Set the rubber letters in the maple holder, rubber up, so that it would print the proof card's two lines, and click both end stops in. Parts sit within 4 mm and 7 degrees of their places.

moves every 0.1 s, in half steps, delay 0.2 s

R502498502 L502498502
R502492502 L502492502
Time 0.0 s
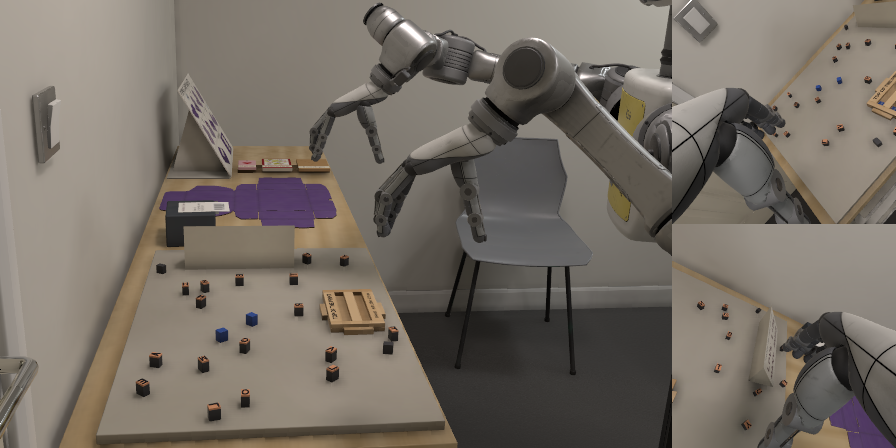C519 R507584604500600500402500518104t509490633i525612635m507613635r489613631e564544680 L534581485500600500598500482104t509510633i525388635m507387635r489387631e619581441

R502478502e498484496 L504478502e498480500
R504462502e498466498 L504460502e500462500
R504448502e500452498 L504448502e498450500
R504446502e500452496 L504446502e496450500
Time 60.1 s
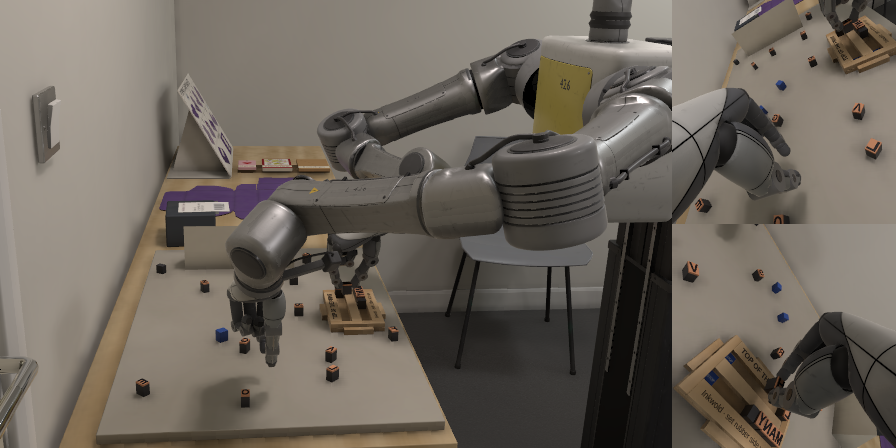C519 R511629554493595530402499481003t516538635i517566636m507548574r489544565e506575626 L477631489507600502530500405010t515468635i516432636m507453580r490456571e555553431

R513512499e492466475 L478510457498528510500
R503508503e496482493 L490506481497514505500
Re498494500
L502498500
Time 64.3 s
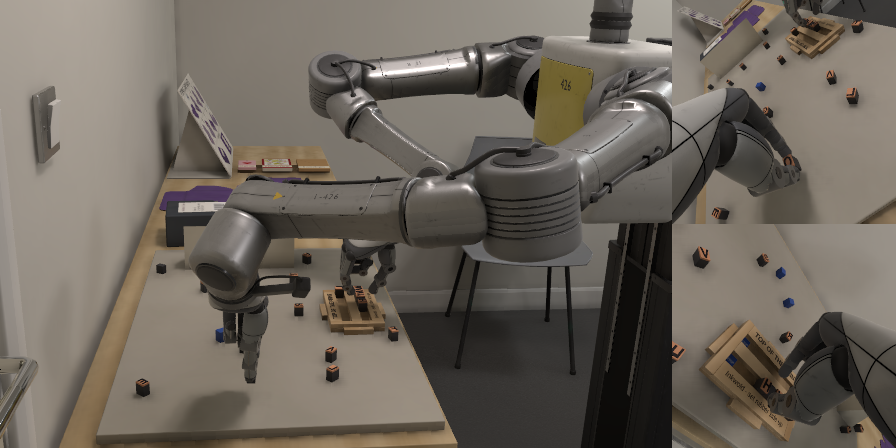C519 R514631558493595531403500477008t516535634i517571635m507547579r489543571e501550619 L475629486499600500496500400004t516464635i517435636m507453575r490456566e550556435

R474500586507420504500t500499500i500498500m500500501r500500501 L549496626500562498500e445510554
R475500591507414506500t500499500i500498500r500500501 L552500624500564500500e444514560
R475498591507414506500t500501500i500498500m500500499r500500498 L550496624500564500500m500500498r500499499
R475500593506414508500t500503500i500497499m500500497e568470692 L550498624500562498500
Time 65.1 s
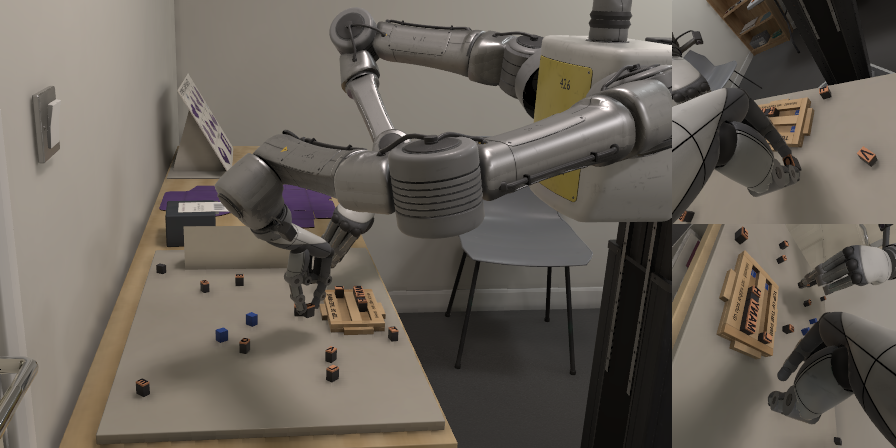C519 R500631594454589504490500400008t516533634i516569636m507547580r489543571e518532681 L496629540500600500416500446004t516464635i517435636m507452573r490455565e528560462

R468504597500416506500e619570620 L548500613500558500500
R467506601500418508500e597582584 L541500599500550500500
R466508595498422508500e555566545 L531502574500538500500
R469508575495432505500e516542510 L520506544500524498500
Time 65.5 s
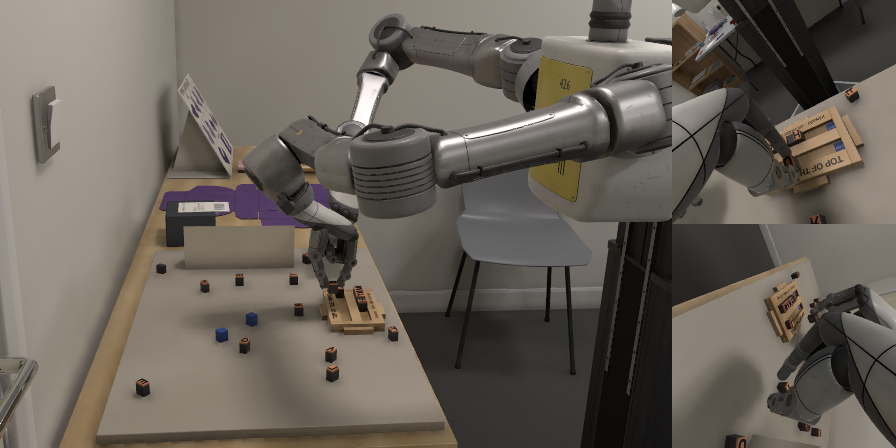C519 R494632612454586476548501412009t516533634i517568636m507547580r489543571e541541704 L504629562500600500402500482004t516464635i517435636m507452573r490455565e519561485

R475510550495452503500 L508510516
R485510525498472501500 L504510501502502500500
R493506511500488502500
hold
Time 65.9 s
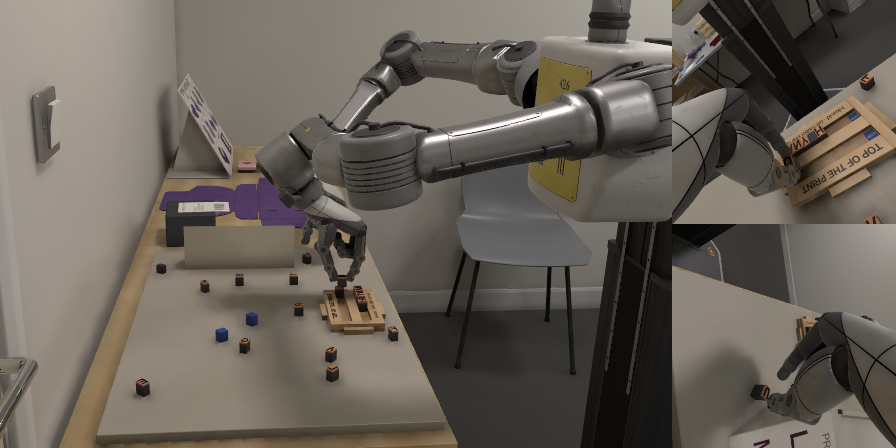C519 R490634621463584460573500431009t516533634i517568636m507547580r489543571e543547706 L506631566500600500401500489004t516464635i517435636m507452573r490455565e517563492

R502498500500500500500
hold
hold
hold
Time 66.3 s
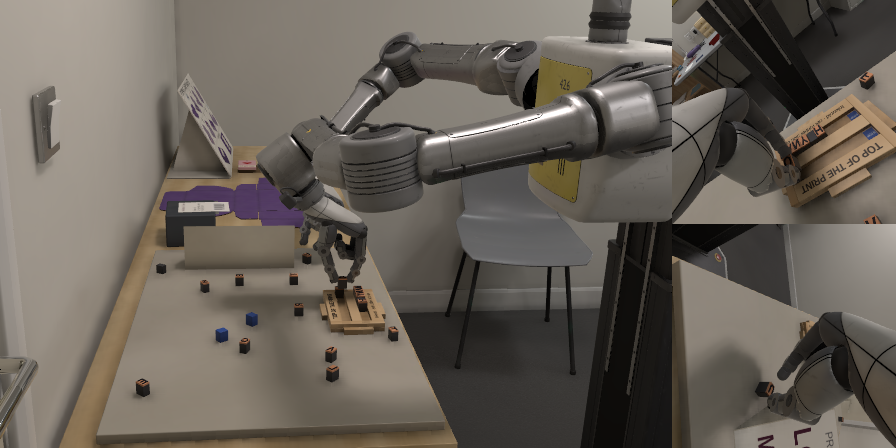C519 R490634622463584460573500432009t516533634i517568636m507547580r489543571e543547706 L506631567500600500401500489004t516464635i517435636m507452573r490455565e517563492

L501498496
R501498494 L503498495
L503498495
hold
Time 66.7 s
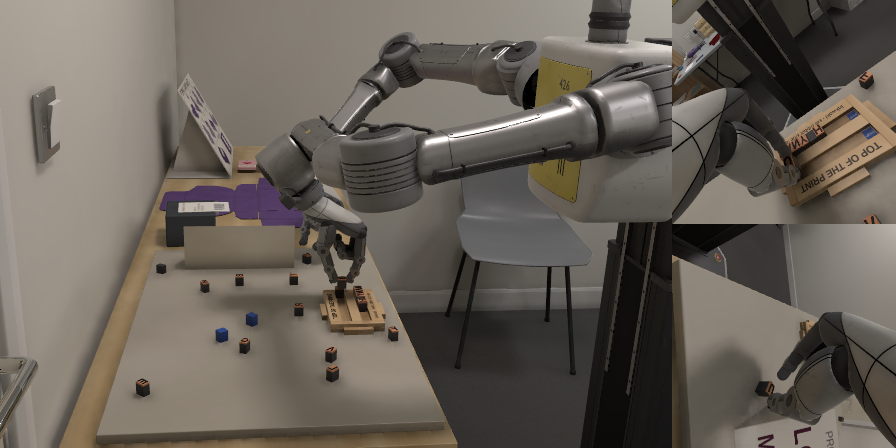C519 R490634621463584460573500432009t516533634i517568636m507547580r489543571e543547706 L506631566500600500401500489004t516464635i517435636m507452573r490455565e518563491

hold
hold
R499506489t500498500i500502500 L500508498
R497514481500498500500 L498518500
R496522483 L498520500
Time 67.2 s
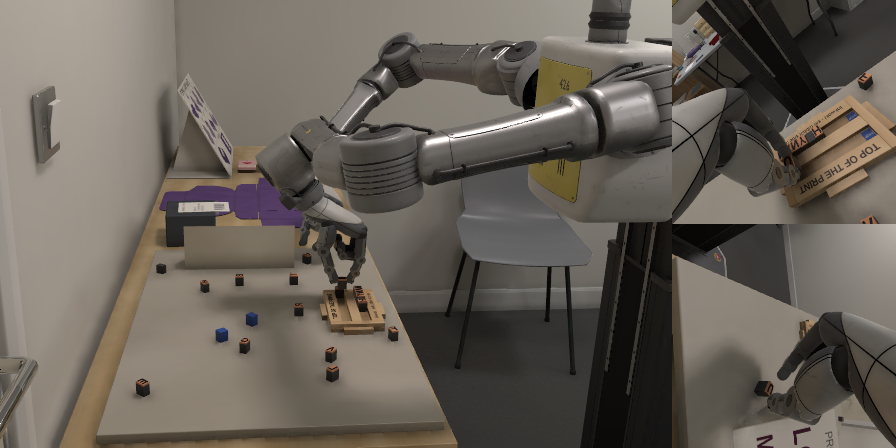C519 R489635620463584460573500432010t515532634i517569636m507547581r489543571e542548705 L506632566500600500401500489004t516464635i517435636m507452573r490455565e518563491

R500524492 L500514502
R502516499 L501510502
L504510501
R502498499 L502510499
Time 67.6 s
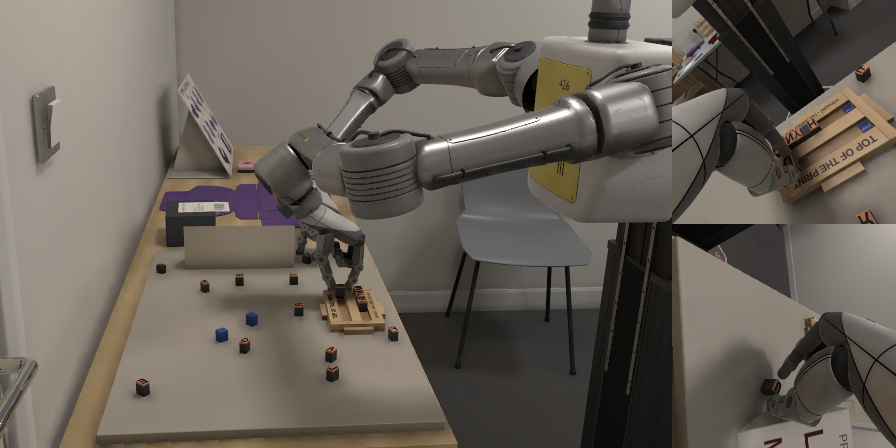C519 R489639618463584459574499432012t515531634i517570636m507547581r489543571e540551703 L505635566500600500401500489004t516464635i517435636m507452573r490455565e518566493

L502508500
L502504500
L502502499
hold
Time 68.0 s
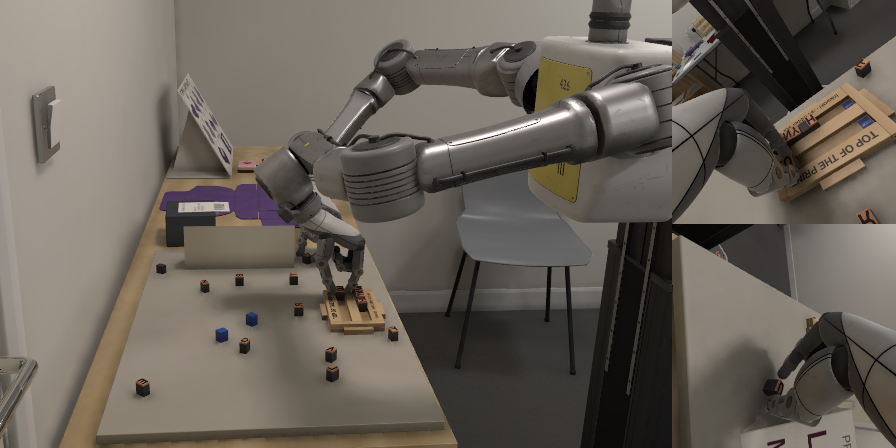C519 R489639618463584459574500432012t515531634i517570636m507547581r489543571e540552703 L505637567500600500401500489004t516464635i517435636m507452573r490455565e518567493

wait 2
Rt501503500i500497500 Lt501496499
Rt501506500i500493500 Lt500499500i500501500
Lt500501500i500499500
Rt501505500i501493500
Rt500502499i501496499 Lt500501500i500499500
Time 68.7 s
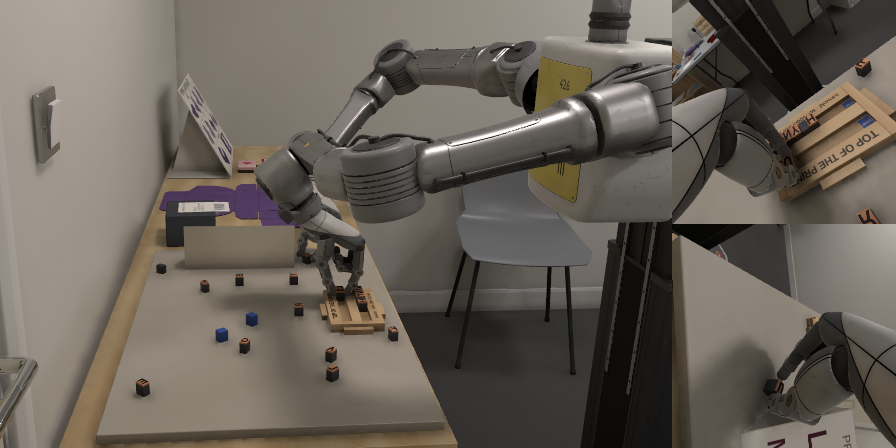C519 R489639618463584459574500432006t516535634i517566636m507547581r489543571e540552703 L505637567500600500401500489004t516464635i517435636m507452573r490455565e518567493

Rt500504499i501494498m500500497r500500498 Lt500501500i500498500
Rr500500497 Lt499503500i499496500
Rt501507498i501494498m500500496r500500497 Lt499504500i499495500
Rm500500497r500501497 Lt499505500i499495500
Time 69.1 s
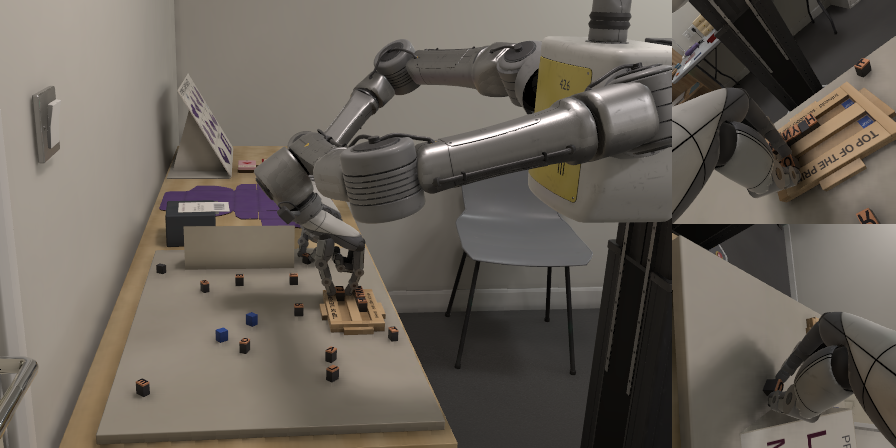C519 R489639618463584459574500432005t516534635i517563636m507547579r489543570e540552703 L505637567500600500401500489006t516465635i517434636m507452573r490455565e518567493

Li499495500
R502496499t501506499m500500498r500501498 L502496499
R504484499 L502486499t500502500i499495501
R507468496500498500500 L503474497500498500500t500499500i499495501
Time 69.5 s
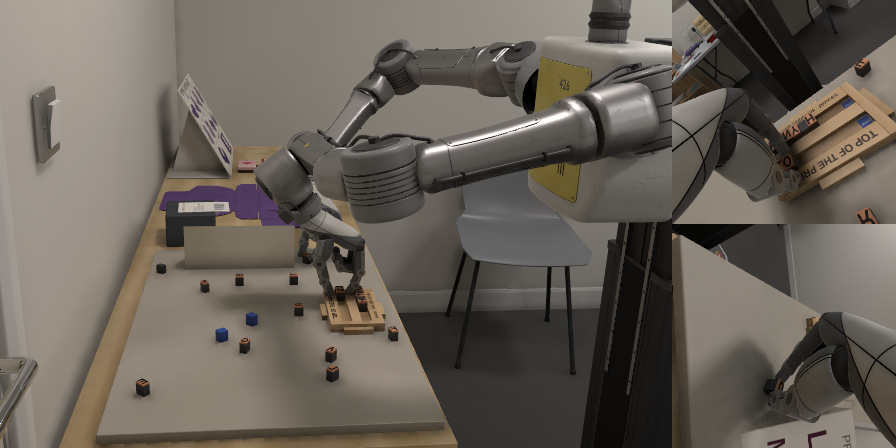C519 R489639618463584459574500432004t516535634i517563636m507547575r489544566e540551703 L505637567500600500401500489011t515470635i516432635m507452573r490455565e518567493

R523452481500492500500 L503468486500492500500
R538446462502484500500 L501470469500486500500t500498500i500502500m500500502r500500502e502478466
R544460431502472500500 L497480439500472500500t500498500i500504500m500501503r500501504
R539482402500464500500 L494490410500458500500m500500505r500501504
